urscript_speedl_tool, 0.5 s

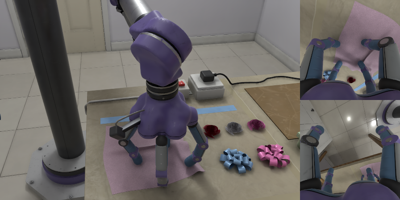R -366 287 297, 0 100 0, 84 0 55, 195, tips 0 -110 179, 109 0 179, 0 109 179, -109 0 179. L 35 455 405, 6 100 -3, -99 6 10, 94, tips 0 60 179, 54 0 179, 0 -54 179, -54 0 179. Camera 1217, 0 58 81, 100 0 0

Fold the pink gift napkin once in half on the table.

speedl(in_tool([0.000, 0.000, 0.000, 0.00, 0.00, 0.00]), a=5) # right
rq_move(0) # right
set_thumb([0.000, 0.000, 0.000]) # right
set_index([0.000, 0.000, 0.000]) # right
set_middle([0.000, 0.000, 0.000]) # right
set_ring([0.000, 0.000, 0.000]) # right
speedl(in_tool([0.000, -0.013, 0.000, -0.01, 0.00, 0.00]), a=5) # left
rq_move(109) # left
set_thumb([0.000, 0.012, -0.001]) # left
set_index([0.013, 0.000, 0.000]) # left
set_middle([0.000, -0.015, 0.000]) # left
set_ring([-0.013, 0.000, 0.000]) # left
